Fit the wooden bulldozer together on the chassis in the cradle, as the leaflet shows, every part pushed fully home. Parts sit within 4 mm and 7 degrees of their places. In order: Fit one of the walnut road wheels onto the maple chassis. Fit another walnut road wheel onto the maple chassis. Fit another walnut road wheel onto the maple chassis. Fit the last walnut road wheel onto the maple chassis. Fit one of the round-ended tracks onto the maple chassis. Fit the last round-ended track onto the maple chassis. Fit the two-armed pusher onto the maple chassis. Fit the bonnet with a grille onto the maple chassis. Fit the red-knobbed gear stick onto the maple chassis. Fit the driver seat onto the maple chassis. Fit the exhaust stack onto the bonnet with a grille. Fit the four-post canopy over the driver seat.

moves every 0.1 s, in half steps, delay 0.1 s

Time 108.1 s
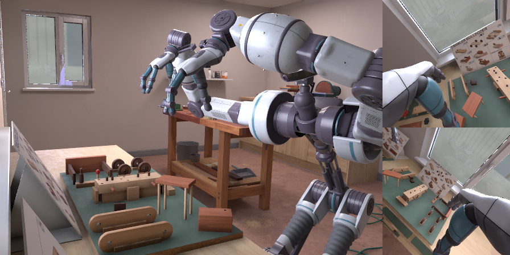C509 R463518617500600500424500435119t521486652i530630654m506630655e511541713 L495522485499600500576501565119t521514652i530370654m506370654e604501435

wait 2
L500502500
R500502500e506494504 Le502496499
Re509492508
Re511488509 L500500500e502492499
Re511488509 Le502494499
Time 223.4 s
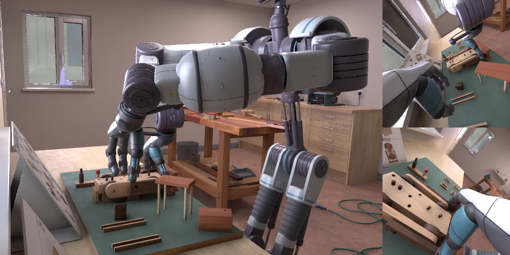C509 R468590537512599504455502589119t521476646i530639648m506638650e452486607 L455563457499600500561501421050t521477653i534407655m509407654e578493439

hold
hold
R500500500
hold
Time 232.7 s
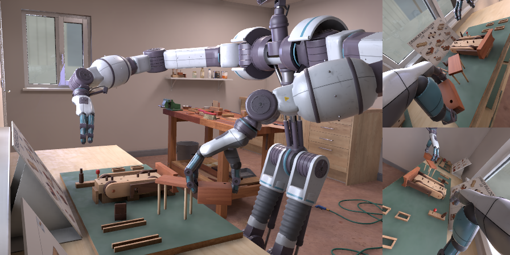C509 R396565574500600498529498404119t522466640i530649641m506649642e451484683 L513570470500600500600500496086t522495653i534388655m509388654e645483437

L465410539502488499500t500483500m500508500e468490492
L454428551499486498500t500485500i500507500e441498486
L442442561500484500500t500484500i499508500e419504485
L435464572500482500500t501480500i499510500m500511499e400508485
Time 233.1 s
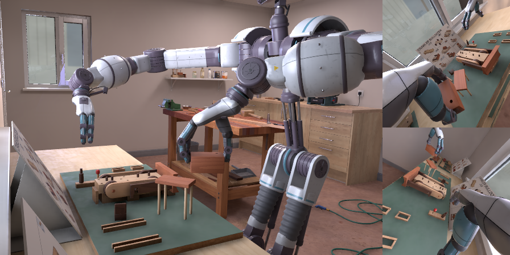C509 R396566574501600498529498404119t522466640i530649641m506649642e451484683 L505552480500600500600500506087t521495653i534388655m509388655e633483435

L432486575500482500500e384514488
L432506575500482500500t501482500i500509500m500510499e376522495
L432518575498482501500t501483500i500508500m500509499e372528503
L432524575498482501500t500484500e371532511
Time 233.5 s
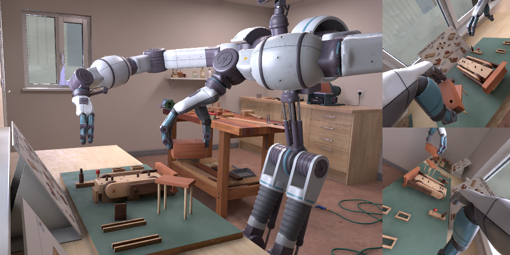C509 R396566574501600498529498404119t522466640i530649641m506649642e451484683 L491551496500600501598500520087t521495653i534388655m509388654e607487433

L434532575500482500500t500485500i499507500m499508499e374536519
L436536574500484500500t500486500m499507499e376538527
L436536574498484501500t500487501i499506501e380538534
L435538572498484501500t500488501i500505501m500506500e384538543
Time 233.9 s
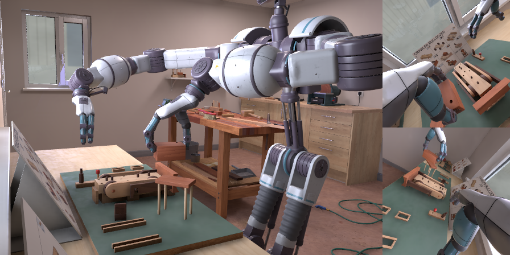C509 R396566574500600498529498404119t522466640i530649641m506649642e451484683 L476558512500600501594500533087t521495653i534388654m509388654e580495439

L437538570498486501500t500489500e391538547
L441544568498488501500t500483500i500507501m500508500e403542549
L447546562499488503500t501473499i499513500m500513499e415542549
L461540542t501467498i499516500m500516498e443530538
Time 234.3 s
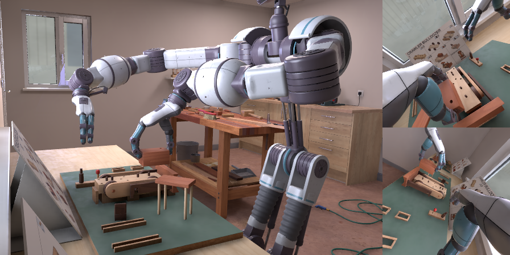C509 R396566574501600498529498404119t522466640i530649641m506649642e451484683 L463567527500600500590500543087t521495653i534388655m509388654e559503450

L480534523500498500500t501469498
L492518509t501470498i499514500
Lt501472498i499513500m500514498
Lt501474499i499512500m500513499
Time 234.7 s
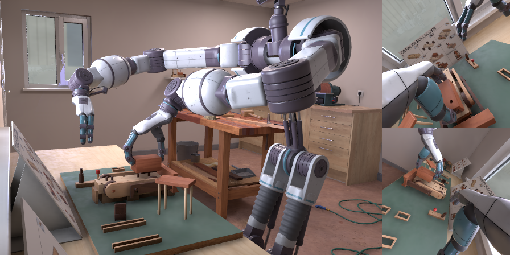C509 R396565574500600498529498404119t522466640i530649641m506649642e451484683 L458572531500600500589500545086t521495654i534389655m509388654e555506453

Lt501476499i499511500m499512499
Lt501478499m499511499
Lt501479499i500510500
Lt501480499i500509500m500510499
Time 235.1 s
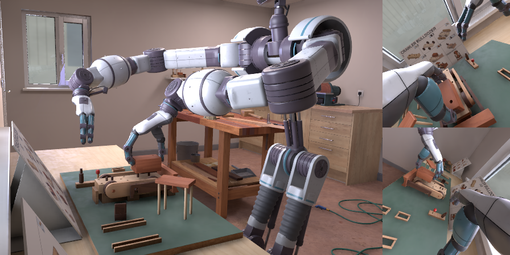C509 R396565574500600498529498404119t522466640i530649641m506649642e451484683 L459572531500600500589500545086t521495653i533388655m509388654e555506453

Lt501481500m500509499
Lt501485500i500506500m500507499
L500502500498498501500t501488501i500505501m500506500
L498504501t500489501i500504501m500505500
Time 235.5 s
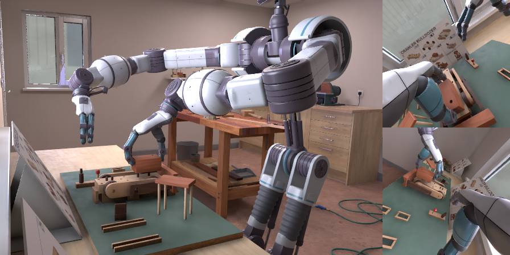C509 R396565574500600498529498404119t522466640i530649641m506649642e451484683 L459572531500600500589500545087t521495653i534388654m509388654e555506453

L499508503498498501500t500491501
L501508502t500486500i500507500m500508499
L500508500t501476499i499512500m500512499
L500506500t502463497i499518500m499518498
